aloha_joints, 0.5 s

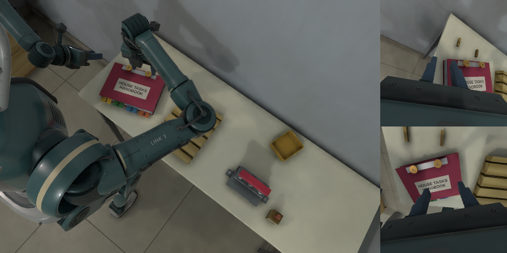R joints 77 25 -76 101 -101 100 56, 439 -68 956, 1 0 -100, 29 -96 0, 60. L joints 95 43 -128 140 -164 74 131, 399 134 907, 71 -13 -70, 10 -95 28, 30. Torso joints 399. Base. Camera 98 -436 1755, 31 14 -94, 57 -82 6
[1.655, 0.757, -2.227, 2.445, -2.859, 1.288, 2.288, 0.27, 1.338, 0.444, -1.319, 1.759, -1.760, 1.751, 0.976, 0.55, 0.399, 0.000, 0.000, 0.000]

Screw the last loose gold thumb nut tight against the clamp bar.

done
